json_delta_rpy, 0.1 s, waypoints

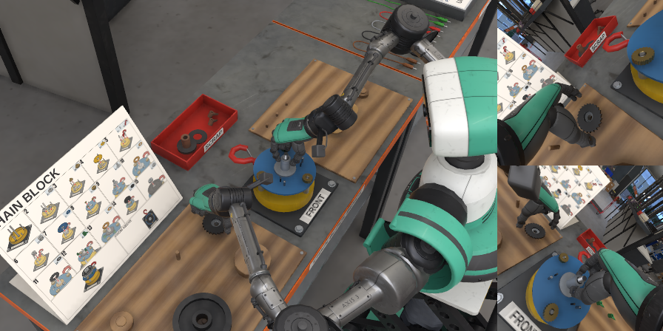R 433 65 1014, 5 -2 -100, 96 27 4, 14, tips 16 25 125, 16 62 126, 7 45 63, -10 43 56, -22 42 51. L 509 259 941, 0 0 -100, -94 34 0, 87, tips 15 4 125, 24 -98 125, 6 -97 125, -10 -40 66, -22 -39 59. Base. Camera 23 837 2048, 35 -53 -77, -83 -56 0

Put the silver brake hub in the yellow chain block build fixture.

{"right": {"position": {"x": -1.4, "y": -12.4, "z": 41.4}, "rotation": {"roll": 0.0, "pitch": 0.2, "yaw": 0.0}, "grip": 0.28, "thumb": {"thumb_x": -1.0, "thumb_y": -10.4, "thumb_z": -0.6}, "index": {"index_x": -1.0, "index_y": 13.5, "index_z": -1.1}, "middle": {"middle_x": 0.0, "middle_y": -1.0, "middle_z": 4.0}, "ring": {"ring_x": 0.0, "ring_y": -0.5, "ring_z": 3.5}, "little": {"little_x": 0.5, "little_y": -1.5, "little_z": 2.5}}, "left": {"position": {"x": 0.0, "y": 0.0, "z": 0.2}, "grip": 0.92, "thumb": {"thumb_x": 0.1, "thumb_y": -0.2, "thumb_z": 0.0}, "index": {"index_x": 0.0, "index_y": -0.2, "index_z": 0.0}, "middle": {"middle_x": 0.0, "middle_y": -0.2, "middle_z": 0.0}, "ring": {"ring_x": -0.1, "ring_y": 0.1, "ring_z": 0.0}, "little": {"little_x": 0.2, "little_y": -0.1, "little_z": 0.0}}, "base": {"forward": -0.1, "left": -0.1, "turn_left": 0.0}}
